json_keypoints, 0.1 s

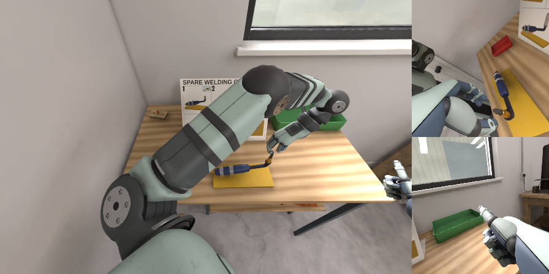R 597 -64 1070, 9 86 -51, 100 -6 7, 0, tips 55 80 67, 19 34 50, 5 31 48, -10 29 45. L 503 172 1046, 1 0 -100, 94 -35 1, 34, tips 13 -16 104, 19 -62 105, 5 -63 105, -8 -34 56. Base. Head 52 49. Camera 105 60 1487, 41 52 -75, 78 -62 0
{"right": {"points": [585.6, -166.3, 1131.2, 586.7, -63.0, 1069.3, 606.6, -64.3, 1070.8], "thumb": [54.7, 80.0, 67.4], "index": [19.2, 33.8, 49.7], "middle": [4.5, 30.7, 48.1], "ring": [-9.7, 28.6, 44.9]}, "left": {"points": [501.6, 172.8, 1166.1, 527.8, 163.0, 1046.4, 477.5, 181.7, 1045.9], "thumb": [12.8, -16.1, 104.5], "index": [19.5, -62.3, 105.1], "middle": [5.1, -62.5, 104.8], "ring": [-8.4, -34.0, 55.9]}, "base": [0.0, 0.0, 0.000], "head": [0.900, 0.849]}

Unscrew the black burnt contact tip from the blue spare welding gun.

{"right": {"points": [585.6, -166.3, 1131.6, 586.6, -63.1, 1069.5, 606.5, -64.4, 1070.9], "thumb": [54.1, 80.3, 67.5], "index": [19.6, 37.4, 47.2], "middle": [4.4, 35.5, 45.0], "ring": [-9.9, 31.0, 41.5]}, "left": {"points": [501.3, 172.6, 1164.6, 527.6, 162.7, 1044.9, 476.9, 181.4, 1044.4], "thumb": [13.1, -16.4, 104.6], "index": [19.5, -62.4, 105.1], "middle": [5.1, -62.7, 104.8]}, "base": [0.0, -0.1, 0.000]}
